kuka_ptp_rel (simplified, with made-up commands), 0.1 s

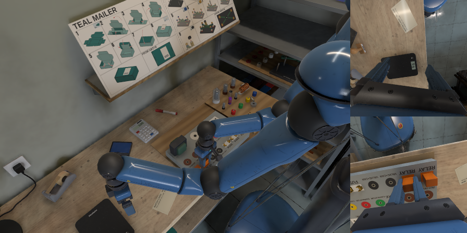R joints -46 18 74 0 -92 56, 401 119 895, 0 0 -100, 17 99 0, 26. L joints 33 27 86 0 -114 26, 500 494 1047, 0 0 -100, -86 50 0, 94. Torso joints 817. Base. Camera 85 670 1880, 44 -52 -73, -80 -59 -7

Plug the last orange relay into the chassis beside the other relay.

R: PTP_REL {A1 0.08, A2 0.17, A3 -1.08, A4 0.01, A5 0.87, A6 -0.08}
R: GRIP(0.0)
L: PTP_REL {A1 -0.01, A2 0.14, A3 -0.31, A4 0.00, A5 0.12, A6 0.01}
